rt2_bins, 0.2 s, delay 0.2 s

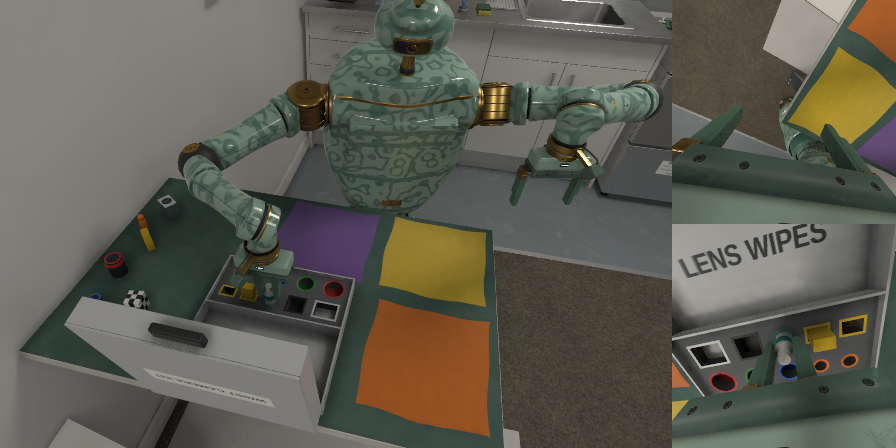R 537 -327 62, 0 0 -100, -26 -97 0, 24. L 410 275 208, 0 0 -100, 0 -100 0, 110. Base. Camera 1104 -216 798, -73 4 -69, 4 100 1

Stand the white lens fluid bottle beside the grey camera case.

0 129 128 125 128 128 128 255 128 128 128 128 128 128 0 128 128 128
